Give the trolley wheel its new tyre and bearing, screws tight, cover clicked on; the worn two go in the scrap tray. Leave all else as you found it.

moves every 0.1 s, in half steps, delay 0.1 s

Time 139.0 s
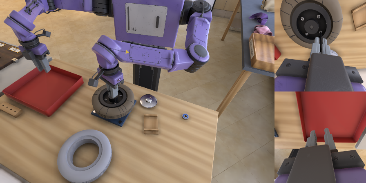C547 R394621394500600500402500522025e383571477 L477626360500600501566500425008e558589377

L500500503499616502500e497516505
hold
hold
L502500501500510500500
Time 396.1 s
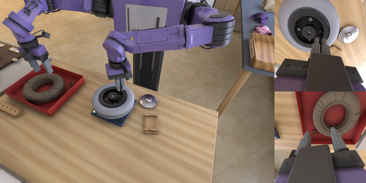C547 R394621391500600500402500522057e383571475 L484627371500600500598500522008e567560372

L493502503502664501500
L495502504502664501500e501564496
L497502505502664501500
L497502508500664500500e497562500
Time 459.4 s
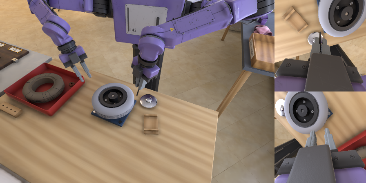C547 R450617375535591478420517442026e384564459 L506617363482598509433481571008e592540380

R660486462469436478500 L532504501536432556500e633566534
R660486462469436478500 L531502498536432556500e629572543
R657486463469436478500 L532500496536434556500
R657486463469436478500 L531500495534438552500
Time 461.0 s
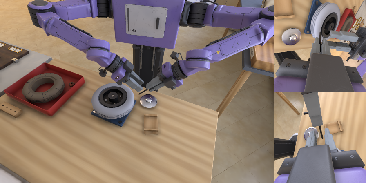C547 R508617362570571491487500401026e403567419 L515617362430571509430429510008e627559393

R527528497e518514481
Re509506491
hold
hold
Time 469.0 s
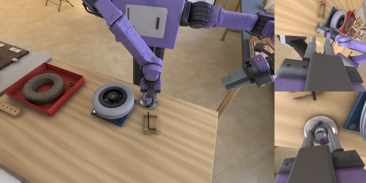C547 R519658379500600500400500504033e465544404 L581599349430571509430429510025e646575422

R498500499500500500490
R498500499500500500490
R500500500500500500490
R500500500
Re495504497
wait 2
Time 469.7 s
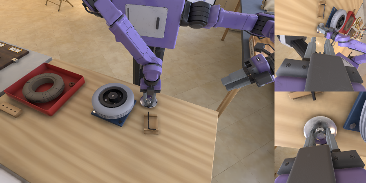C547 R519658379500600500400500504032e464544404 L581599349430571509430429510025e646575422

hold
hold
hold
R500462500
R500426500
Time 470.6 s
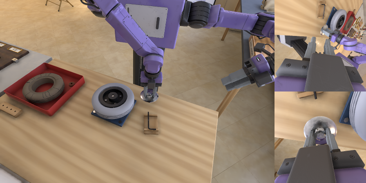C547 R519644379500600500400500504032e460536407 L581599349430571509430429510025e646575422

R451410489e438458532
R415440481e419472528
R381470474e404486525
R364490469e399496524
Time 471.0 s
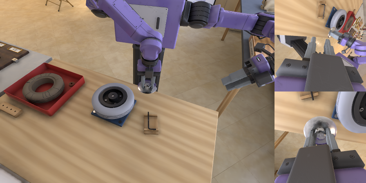C547 R513629378500600500400500504032e451529412 L581599349430571509430429510025e646575422

R357500469e398504525
R356506471e401510528
R363518471e411518525
R375528475e424524520
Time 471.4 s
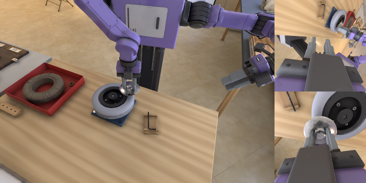C547 R492628372501600500400501504032e434529416 L581599349430571509430429510025e646575422

R412526482e449520513
R451516489e473512507
hold
hold
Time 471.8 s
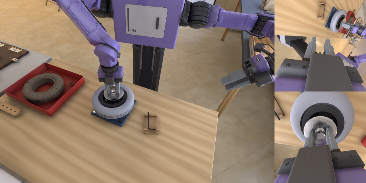C547 R476631369501600500400501504032e424532419 L581599349430571509430429510025e646575422

hold
hold
R497502500
R497504500
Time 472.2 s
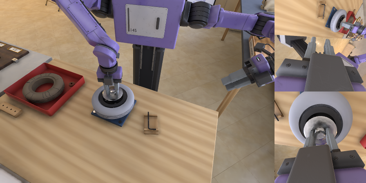C547 R475632369500600500400500504032e424532419 L581599349430571509430429510025e646575422

R499512502
R500520500
R500526500
R500528500
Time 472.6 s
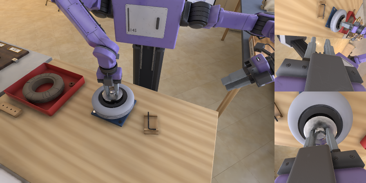C547 R475633369500600500400500504032e424533418 L581599349430571509430429510025e646575422

R500530500
R499530502
R499532502500500500500
hold
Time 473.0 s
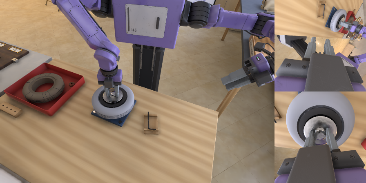C547 R475636369500600499400500504032e425534417 L581598349430571509430429510025e646575422

hold
hold
hold
R499514502
R499500502e494502501
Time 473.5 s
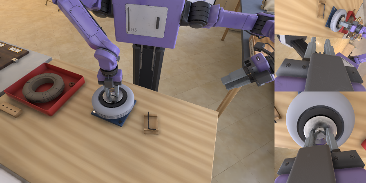C547 R475636369500600498400500504032e425534417 L581599349430571509430429510025e646575422

R499496502
hold
hold
hold
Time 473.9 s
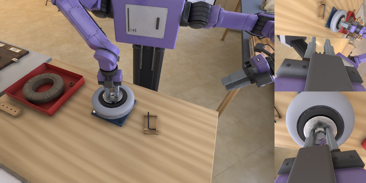C547 R475636369500600500400500504032e425534418 L581599349430571509430429510025e646575422

hold
R499496502500500500518
hold
hold
hold
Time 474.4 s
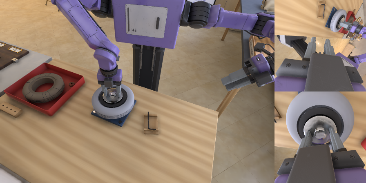C547 R475635369500600500400500504050e425533418 L581599349430571509430429510025e646575422

R500502500
hold
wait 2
R500484500
R497462500
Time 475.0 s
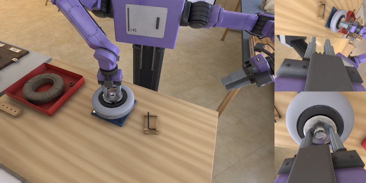C547 R475635369500600500400500504050e425534418 L581599349430571509430429510025e646575422

R488428503
R472404512e468466556
R441406524e445470574
R410420536e425482587
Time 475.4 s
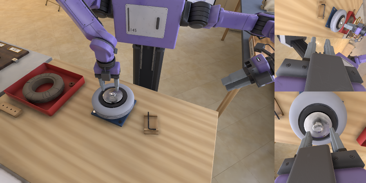C547 R472624370500600499400500504050e423530422 L581599349430571509430429510025e646575422

R385438543e415494599
R373450550e413506605
R369454552e416516610
R371456553e422524612
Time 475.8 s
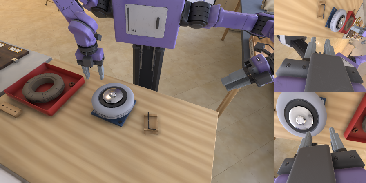C547 R455614376500600499400500504050e410528437 L581599349430571509430429510025e646575422

R371456553e430534612
R376460549e440540605
R409472538
R446486523
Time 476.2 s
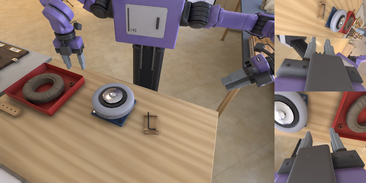C547 R435607384501600499400501504050e398532455 L581599349430571509430429510025e646575422

hold
hold
hold
hold
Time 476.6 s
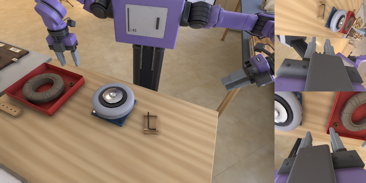C547 R431606385500600500400500504050e395535460 L581599349430571509430429510025e646575422

hold
hold
hold
R498500499
hold
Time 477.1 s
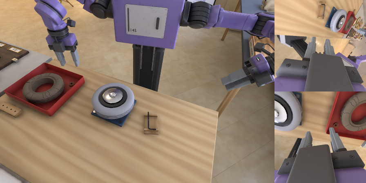C547 R431606386500600500400500504050e395535460 L581599349430571509430429510025e646575422

R497500500
hold
hold
hold
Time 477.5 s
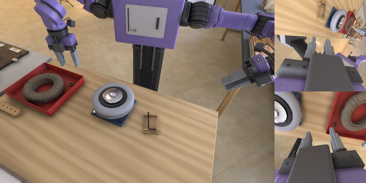C547 R430606385500600500400500504050e395535460 L581599349430571509430429510025e646575422

hold
hold
hold
hold
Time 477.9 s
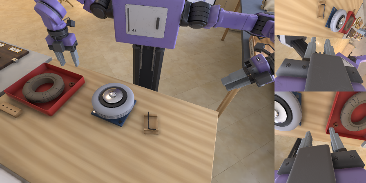C547 R430606386500600500400500504050e395535460 L581599349430571509430429510025e646575422

hold
hold
hold
hold
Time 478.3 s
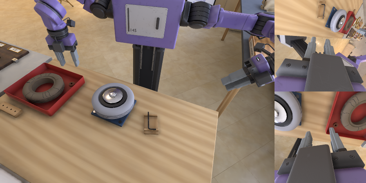C547 R430606386500600500400500504050e395535460 L581599349430571509430429510025e646575422

done
